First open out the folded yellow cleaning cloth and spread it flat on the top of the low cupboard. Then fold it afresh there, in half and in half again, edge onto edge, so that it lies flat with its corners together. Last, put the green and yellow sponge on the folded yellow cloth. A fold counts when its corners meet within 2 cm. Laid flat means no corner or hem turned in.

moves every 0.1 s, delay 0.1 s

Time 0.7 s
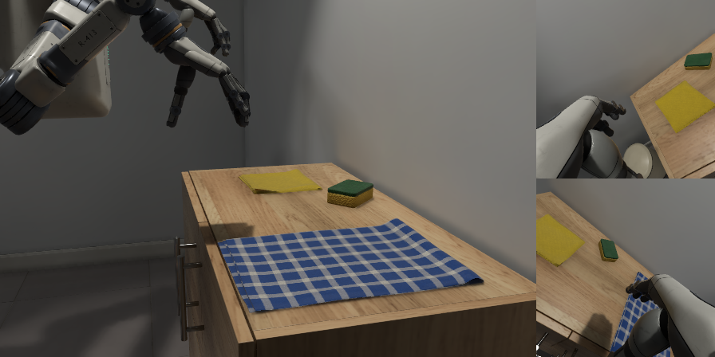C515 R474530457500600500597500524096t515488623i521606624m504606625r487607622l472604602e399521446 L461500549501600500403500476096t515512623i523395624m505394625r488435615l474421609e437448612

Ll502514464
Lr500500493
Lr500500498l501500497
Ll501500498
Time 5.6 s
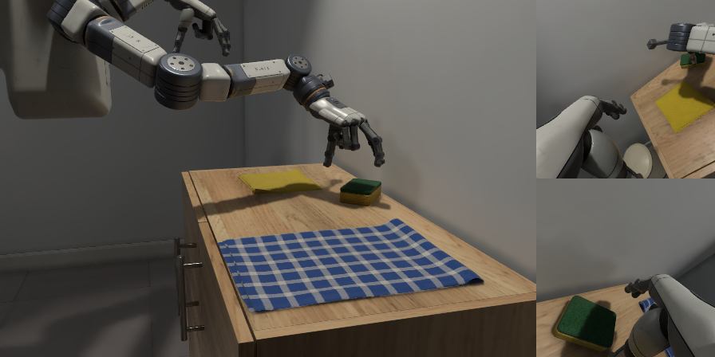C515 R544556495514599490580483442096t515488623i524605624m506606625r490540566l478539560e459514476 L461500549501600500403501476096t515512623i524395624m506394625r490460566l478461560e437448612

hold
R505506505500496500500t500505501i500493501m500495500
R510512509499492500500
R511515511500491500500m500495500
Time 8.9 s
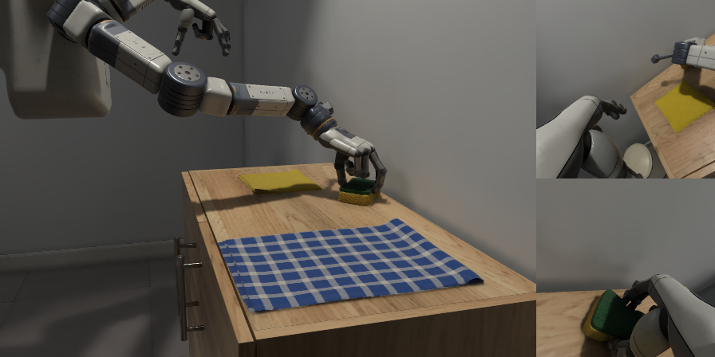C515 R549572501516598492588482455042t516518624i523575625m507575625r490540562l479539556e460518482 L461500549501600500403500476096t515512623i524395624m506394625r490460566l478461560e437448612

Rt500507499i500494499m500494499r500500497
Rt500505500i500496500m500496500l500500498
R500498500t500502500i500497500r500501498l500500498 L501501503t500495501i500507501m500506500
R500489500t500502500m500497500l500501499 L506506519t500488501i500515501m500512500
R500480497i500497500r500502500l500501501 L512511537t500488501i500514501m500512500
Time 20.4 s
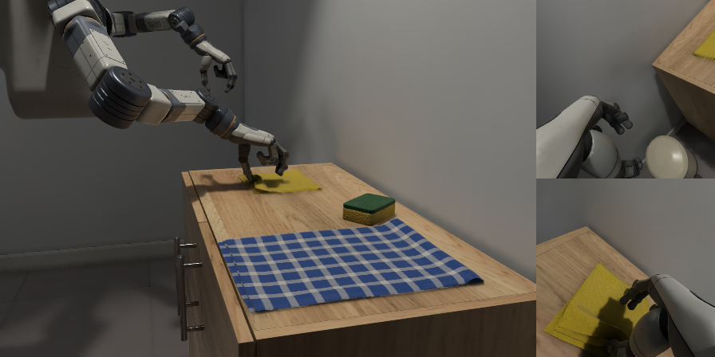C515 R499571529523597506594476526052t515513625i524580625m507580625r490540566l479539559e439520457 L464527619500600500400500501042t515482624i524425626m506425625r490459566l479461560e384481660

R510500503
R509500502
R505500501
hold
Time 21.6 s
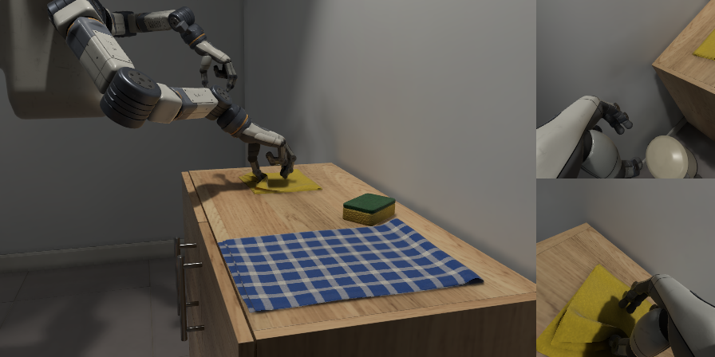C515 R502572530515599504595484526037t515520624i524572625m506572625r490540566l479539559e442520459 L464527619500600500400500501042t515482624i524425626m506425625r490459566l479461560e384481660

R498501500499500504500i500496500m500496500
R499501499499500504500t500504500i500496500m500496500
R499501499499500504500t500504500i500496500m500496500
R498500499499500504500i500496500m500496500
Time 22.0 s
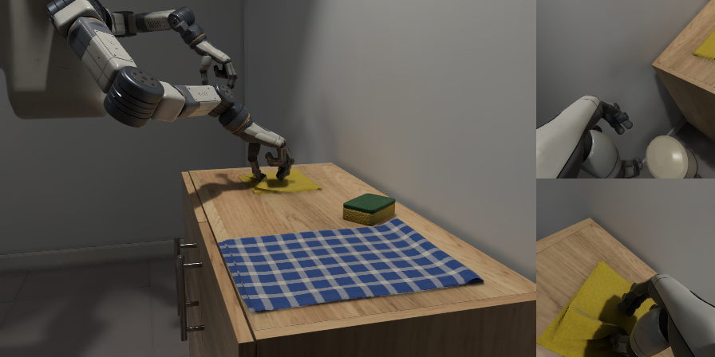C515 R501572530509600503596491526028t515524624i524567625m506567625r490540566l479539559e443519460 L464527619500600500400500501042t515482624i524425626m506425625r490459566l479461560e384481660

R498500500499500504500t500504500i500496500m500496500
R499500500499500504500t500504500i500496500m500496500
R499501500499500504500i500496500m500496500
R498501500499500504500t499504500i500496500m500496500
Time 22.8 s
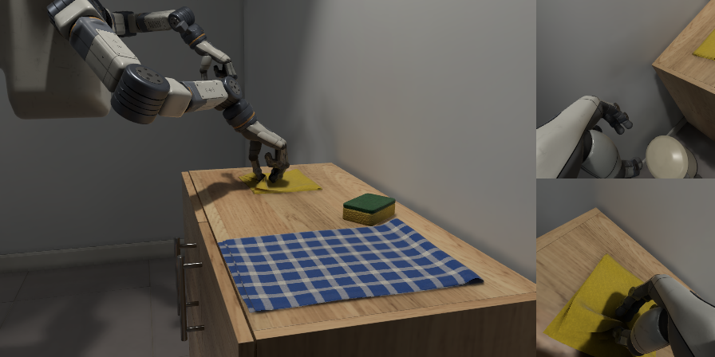C515 R499573529498600500596502526011t515532624i524558625m506558625r490540566l479539559e446519461 L464527619500600500400500501042t515482624i524425626m506425625r490459566l479461560e384481660

Rt500504500i500495500m500496500
Rt500504500i500495500m500495500
R500498499t500504500i500495500m500495500
R500490499t500505500i500495500m500495500
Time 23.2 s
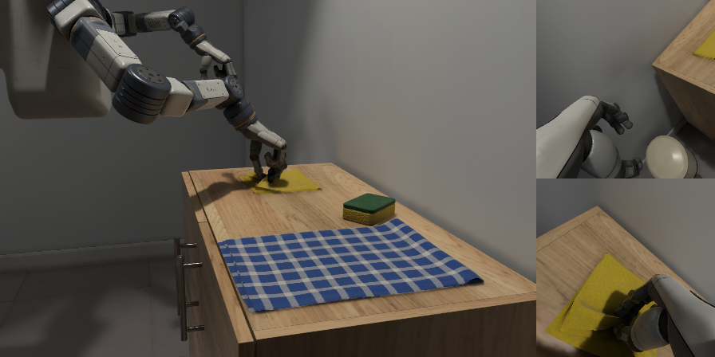C515 R499573529496600499596504526002t515536624i524553625m506553625r490540566l479539559e446518461 L464527619500600500400500501042t515482624i524425626m506425625r490459566l479461560e384481660

R501482500t500505500i500495499m500495500
R500478501t500506500i499495499m500495500e506489497
R500479500t500508499e505490497
R500487500t500509498i498496499m499496498
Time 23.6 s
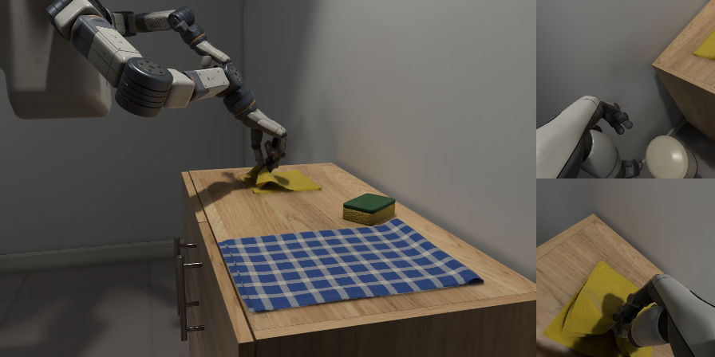C515 R499565529497600499596503526000t515537626i525550626m507550627r490540566l479539559e447516460 L464527619500600500400500501042t515482624i524425626m506425625r490459566l479461560e384481660

Rt501515495i498493498m499492496r500500497l500500498
Rt502520492i497490496m498490494
R500500500l501500497
Rr500500497
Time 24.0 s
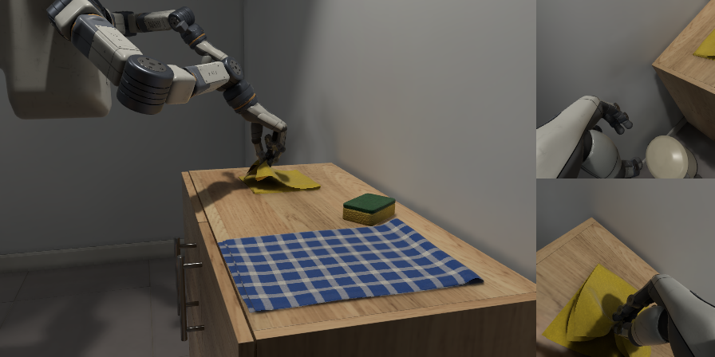C515 R499563529497600499596504526000t515538625i525549625m506549626r491540563l479539557e448514460 L464527619500600500400500501042t515482624i524425626m506425625r490459566l479461560e384481660

Rl501501498
Rr500500497l500500498
Rr500500497l500500498
R501491501501498499500l500500498
R505471502501493497500r499500497l500501498
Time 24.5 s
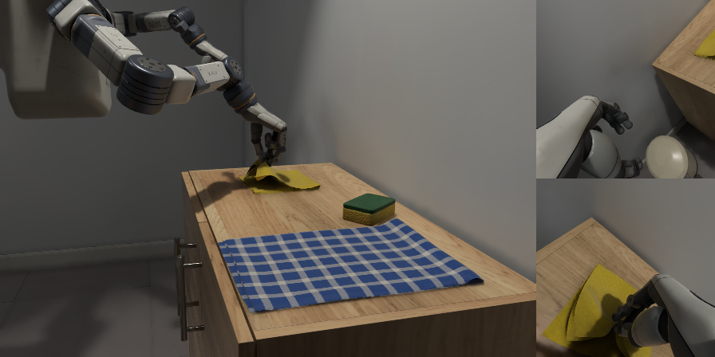C515 R499562529497600499596504527000t515538625i525549625m505549626r491540560l479540554e448514460 L464527619500600500400500501042t515482624i524425626m506425625r490459566l479461560e384481660

R507456503502489495500l500501498
R507452504502488495500r500501498l500501498
R505453505503488495500
R502455505503487495500l500501499
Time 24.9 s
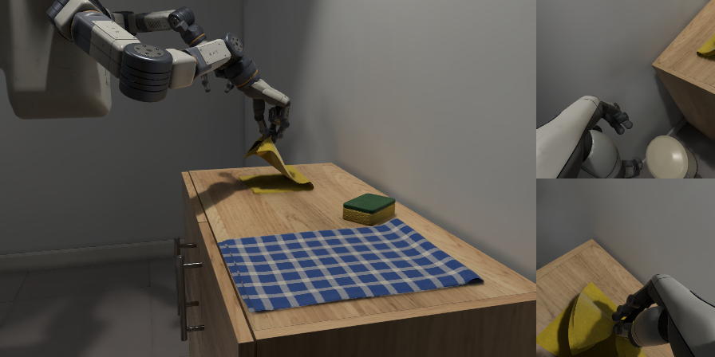C515 R502544531504600502591496542000t515538625i525549625m505549626r490541557l478541552e450507457 L464527619500600500400500501042t515482624i524425626m506425625r490459566l479461560e384481660

R499459506502485496500r499501499l500501499
R497464507502483498500
R494467508502482499500r499501499
R492468508502482499500r500502499
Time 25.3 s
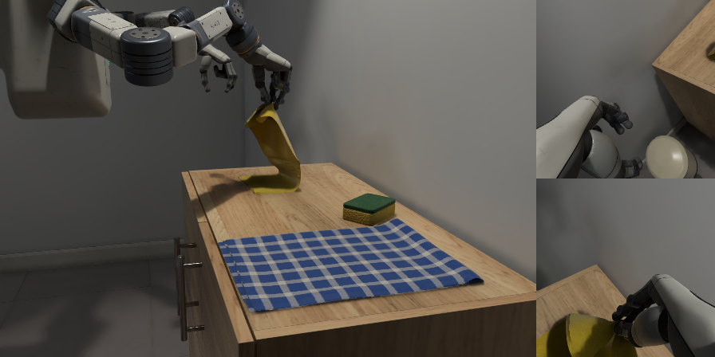C515 R502527534508599507578489561000t515538625i525549625m505549626r490542556l478542551e451501456 L464527619500600500400500501042t515482624i524425626m506425625r490459566l479461560e384481660

R491468509502482498500
R491468510502481498500
R491469510502481499500e508489505
R490471510502482499500
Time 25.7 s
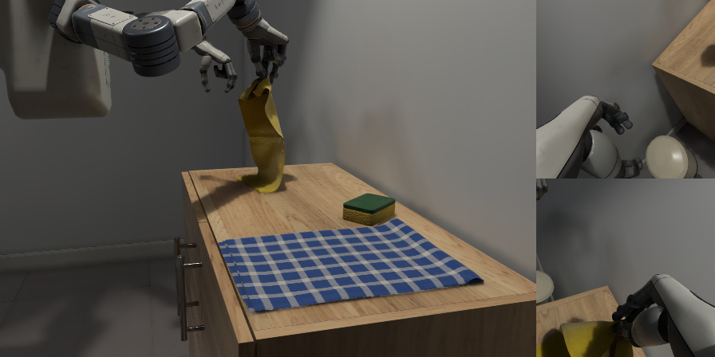C515 R498512538508599512558486581000t515538625i525549625m505549626r490543556l478542551e454497458 L464527619500600500400500501042t515482624i524425626m506425625r490459566l479461560e384481660

R489475512502482499500
R489479515501482499500
R489485516501482500500
R488490518501482500500
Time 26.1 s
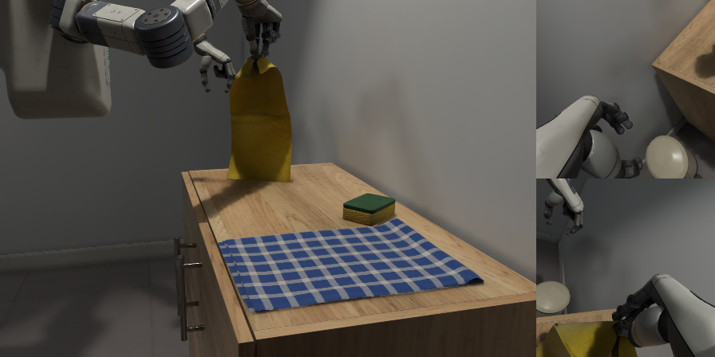C515 R493502544506599516533483593000t515538625i525549625m505549626r490543556l478542551e459495463 L464527619500600500400500501042t515482624i524425626m506425625r490459566l479461560e384481660

R488493519500482500500
R488496521500482500500
R487499522500482500500
R487499523500482500500
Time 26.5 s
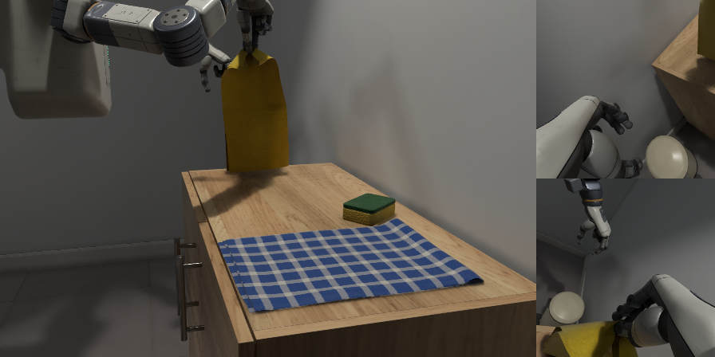C515 R488499552501598517507483598000t515538625i525549625m505549626r490543556l478542551e465495473 L464527619500600500400500501042t515482624i524425626m506425625r490459566l479461560e384481660

R487499524500481500500
R487500524500481500500
R489500519500486500500
R494499509500493500500
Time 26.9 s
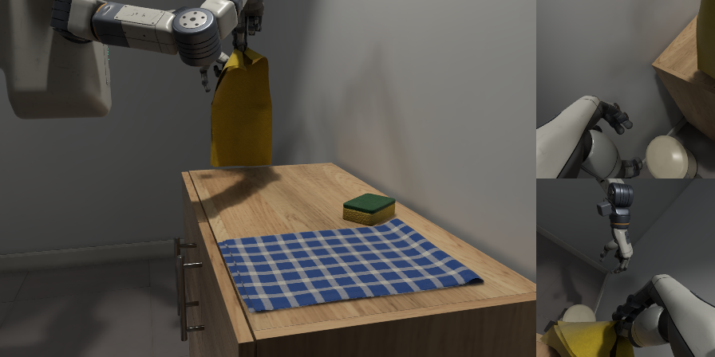C515 R482499563497599517479483596000t515538625i525549625m505549626r490543556l478542551e469495484 L464527619500600500400500501042t515482624i524425626m506425625r490459566l479461560e384481660

R499500502
hold
hold
hold
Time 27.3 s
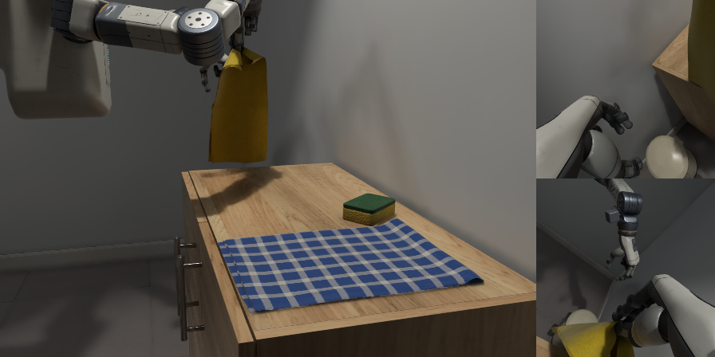C515 R481499564496599517476483595000t515538625i525549625m505549626r490543556l478542551e470494484 L464527619500600500400500501042t515482624i524425626m506425625r490459566l479461560e384481660

hold
hold
hold
hold
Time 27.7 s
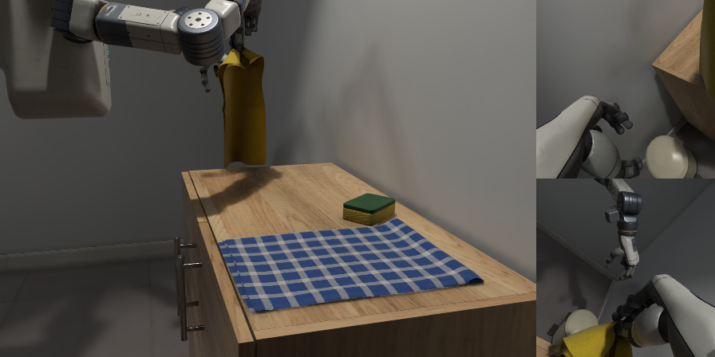C515 R481499564496599517476483595000t515538625i525549625m505549626r490543556l478542551e470495484 L464527619500600500400500501042t515482624i524425626m506425625r490459566l479461560e384481660

hold
hold
hold
hold
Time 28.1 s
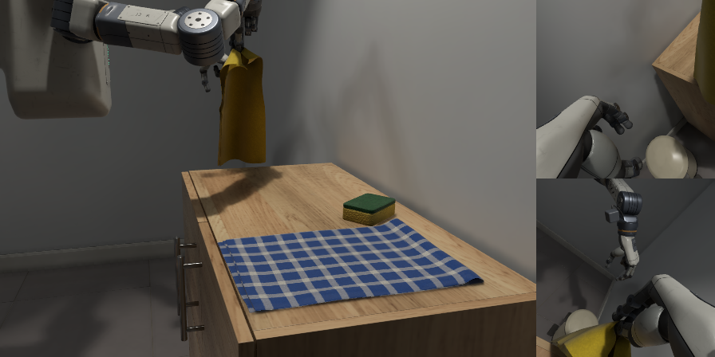C515 R481499564496599517476483596000t515538625i525549625m505549626r490543556l478542551e470495484 L464527619500600500400500501042t515482624i524425626m506425625r490459566l479461560e384481660

hold
hold
hold
hold
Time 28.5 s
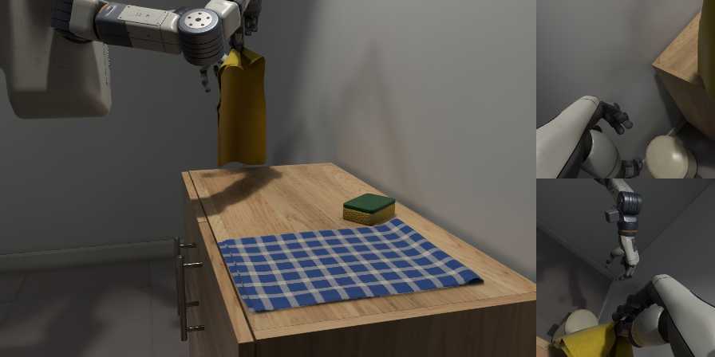C515 R481499564496599517476483596000t515538625i525549625m505549626r490543556l478542551e470495484 L464527619500600500400500501042t515482624i524425626m506425625r490459566l479461560e384481660

hold
hold
hold
hold
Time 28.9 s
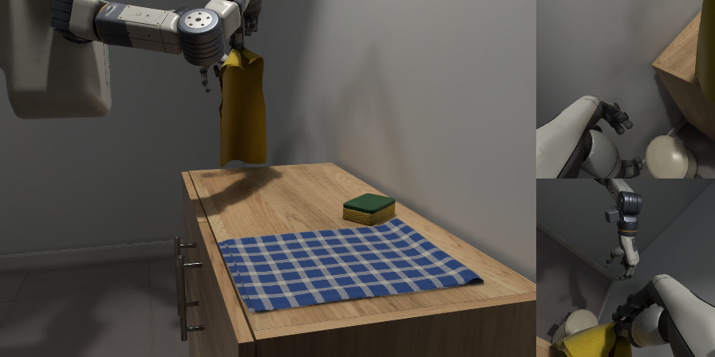C515 R481499564496599517476483596000t515538625i525549625m505549626r490543556l478542551e470495484 L464527619500600500400500501042t515482624i524425626m506425625r490459566l479461560e384481660

hold
hold
hold
hold
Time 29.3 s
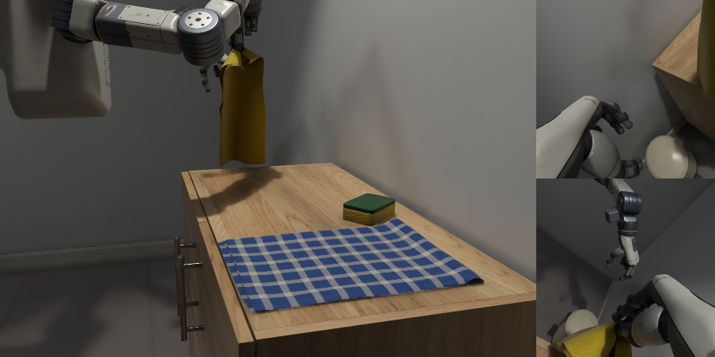C515 R481499564496599517476483596000t515538625i525549625m505549626r490543556l478542551e470495484 L464527619500600500400500501042t515482624i524425626m506425625r490459566l479461560e384481660

hold
hold
hold
hold
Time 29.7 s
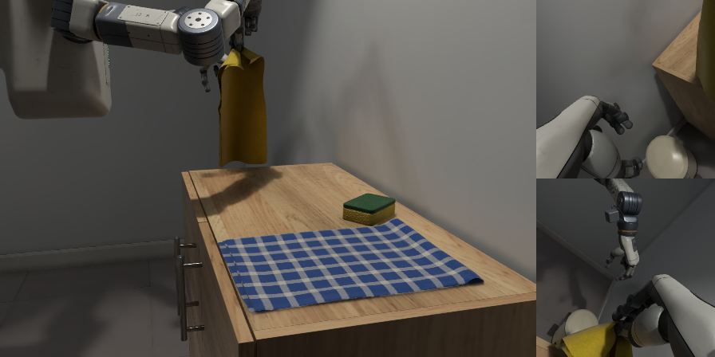C515 R481499564496599517476483596000t515538625i525549625m505549626r490543556l478542551e470495484 L464527619500600500400500501042t515482624i524425626m506425625r490459566l479461560e384481660

hold
hold
hold
hold
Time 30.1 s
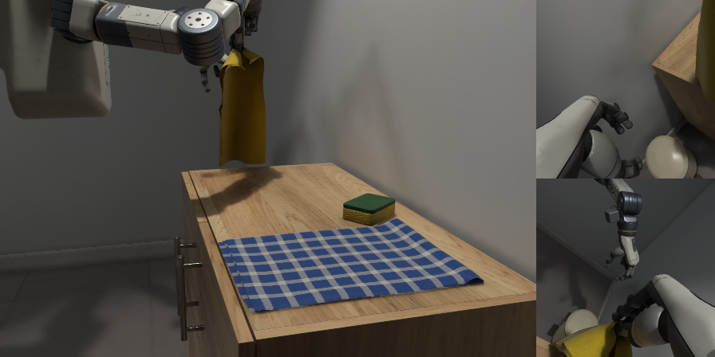C515 R481499564496599517476483596000t515538625i525549625m505549626r490543556l478542551e470495484 L464527619500600500400500501042t515482624i524425626m506425625r490459566l479461560e384481660

hold
hold
hold
hold
hold
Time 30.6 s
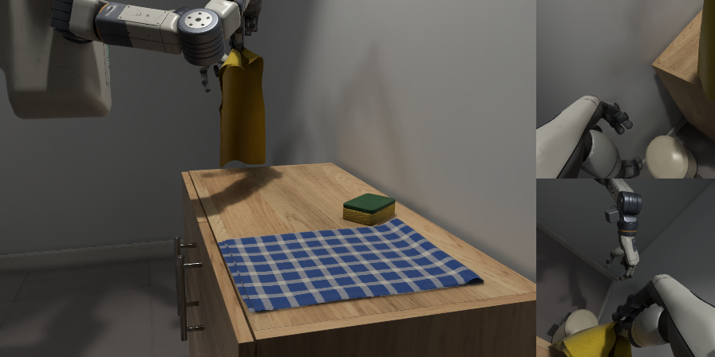C515 R481499564496599517476483596000t515538625i525549625m505549626r490543556l478542551e470495484 L464527619500600500400500501042t515482624i524425626m506425625r490459566l479461560e384481660

hold
hold
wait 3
R502512493
R504525485
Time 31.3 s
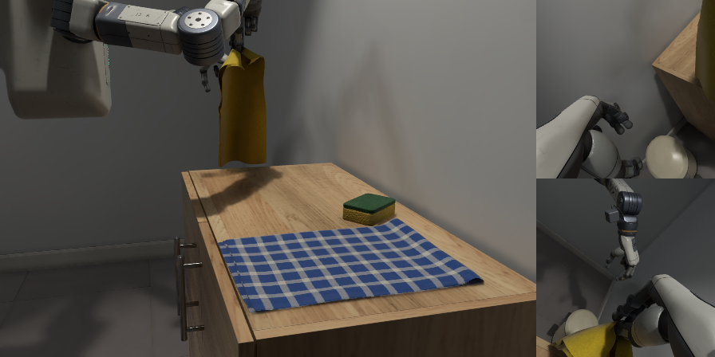C515 R481500564496598517476483595000t515538625i525549625m505549626r490543556l478542551e469496483 L464527619500600500400500501042t515482624i524425626m506425625r490459566l479461560e384481660

R506532477
R507532472
R508532468
R509533465
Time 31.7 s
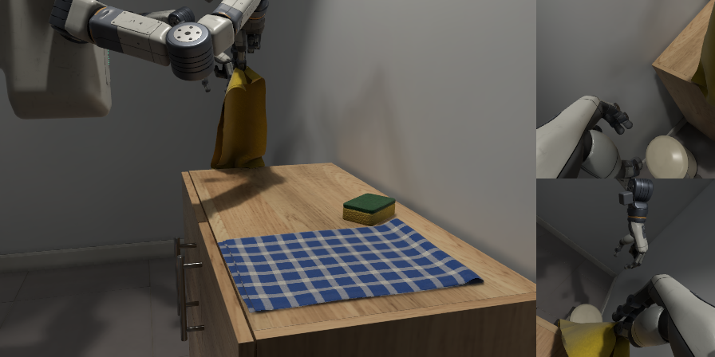C515 R484513553496598517476483595000t515538625i525549625m505549626r490543556l478542551e462504472 L464527619500600500400500501042t515482624i524425626m506425625r490459566l479461560e384481660

R509532465
R509532465
R508532466e482503478
R509532465
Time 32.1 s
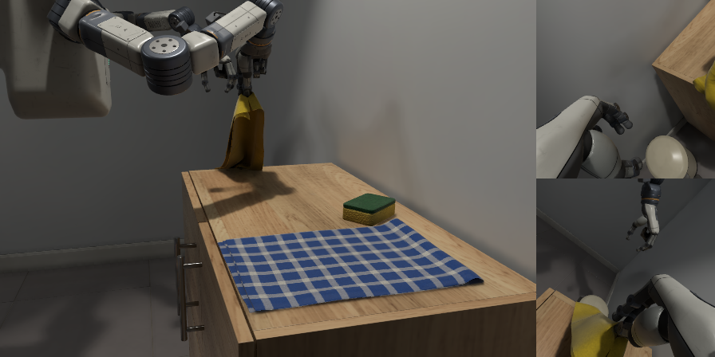C515 R487528538496598517476482595000t515538625i525549625m505549626r490543556l478542551e454507462 L464527619500600500400500501042t515482624i524425626m506425625r490459566l479461560e384481660

R509532465
R509533465
R509532466
R509532465
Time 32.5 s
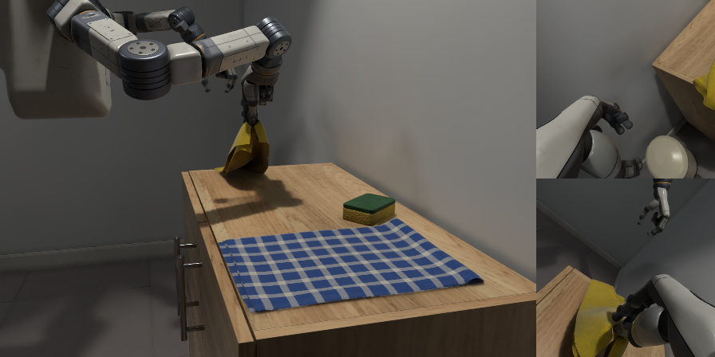C515 R491540524496598518476482595000t515538625i525549625m505549626r490543556l478542551e449508457 L464527619500600500400500501042t515482624i524425626m506425625r490459566l479461560e384481660

R508530467
R508528469
R508527471
R507526473
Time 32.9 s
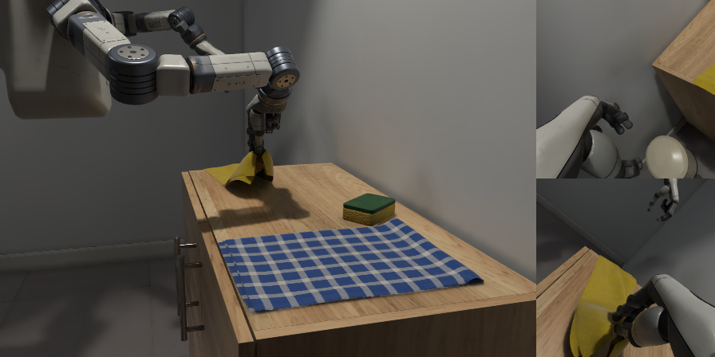C515 R495555508496598517476482595000t515538625i525549625m505549626r490543556l478542551e445511455 L464527619500600500400500501042t515482624i524425626m506425625r490459566l479461560e384481660

R507524474
R506524473
R507525473
R507524475
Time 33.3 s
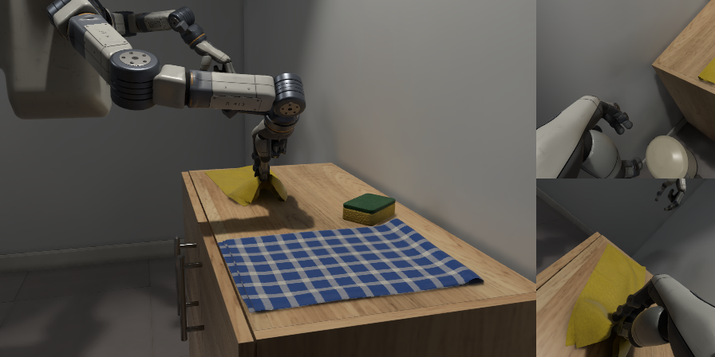C515 R498566496496598517476482595000t515538625i525549625m505549626r490543556l478542551e446513457 L464527619500600500400500501042t515482624i524425626m506425625r490459566l479461560e384481660

R504514485
hold
hold
R500500500
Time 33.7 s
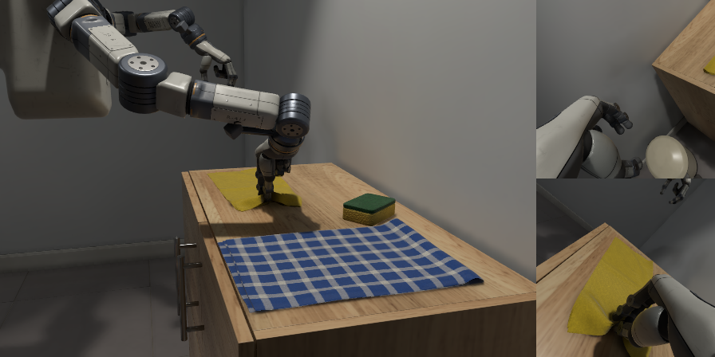C515 R499572491496598517476482595000t515538625i525549625m505549626r490543556l478542551e447514459 L464527619500600500400500501042t515482624i524425626m506425625r490459566l479461560e384481660

hold
Rt501518494i496492497
R500500499t501510496i498499499m501500498r500499502l500499501
R501499499t500493499i499513501m502515500r500498506l501499503
R501498499t500482499i500524500m501522499r500496507l501497506
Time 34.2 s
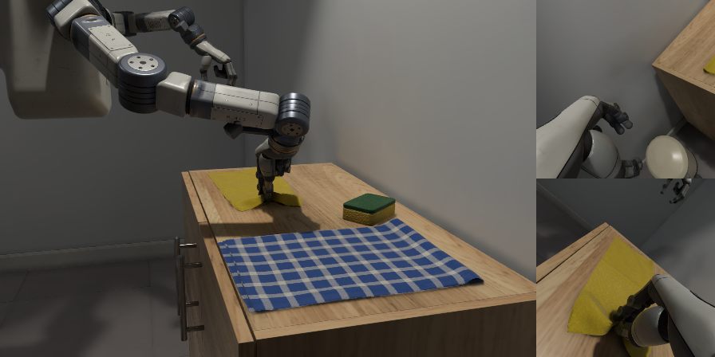C515 R499572490496598517476483596000t515538625i524550625m506550625r490543557l478541551e447514459 L464527619500600500400500501042t515482624i524425626m506425625r490459566l479461560e384481660

R500499499t500479500i500521499m500525500r500498508l501498507
R500499498t500484500i499518499m500515500
R500497498t500493500i499508500
R501489499i500503500l500500502
